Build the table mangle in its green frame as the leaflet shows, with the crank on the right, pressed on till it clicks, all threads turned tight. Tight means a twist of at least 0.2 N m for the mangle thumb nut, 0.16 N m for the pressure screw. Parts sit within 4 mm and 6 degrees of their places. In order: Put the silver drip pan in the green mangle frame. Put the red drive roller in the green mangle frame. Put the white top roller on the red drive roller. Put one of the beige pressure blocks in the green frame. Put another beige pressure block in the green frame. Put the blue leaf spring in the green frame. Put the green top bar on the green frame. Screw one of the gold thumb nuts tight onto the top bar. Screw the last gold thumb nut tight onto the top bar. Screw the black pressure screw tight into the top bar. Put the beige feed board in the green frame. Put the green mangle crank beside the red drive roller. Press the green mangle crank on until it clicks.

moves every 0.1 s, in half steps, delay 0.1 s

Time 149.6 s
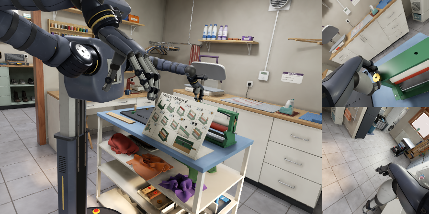C514 R485522365500600500596500474096t515488623i521606624m504606625r487607622l472604602e382481374 L570568590502600502429503430017t514469624i524437625m506436625r490457556l478458551e489515621

L500502502500566500500
L498500502500564500500
L500500500500550500500
L500502500498532500500t501486496i499508497m500507497
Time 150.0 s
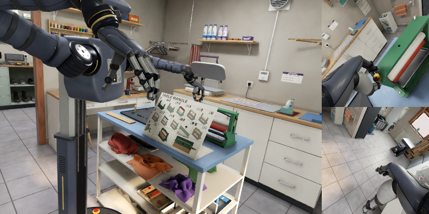C514 R485522365500600500596500473096t515488623i521606624m504606625r487607622l472604602e382481374 L570568590502600502405503469017t515468623i524437625m506436625r490457556l478458551e478513626

L500500500498516500500t500495499i500503499m500502499
L502500496t500501500i500499500m500499500
L516502480500502502500i500499500m500499500
L526500471498500504500
